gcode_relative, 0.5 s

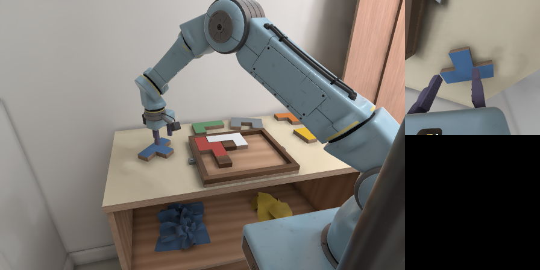R 551 375 66, 0 -1 -100, -75 66 -1, 60. Base. Camera -167 383 486, 85 -19 -49, -22 -98 0

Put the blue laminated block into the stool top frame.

G91 G1 X0.9 Y1.8 Z-16.0
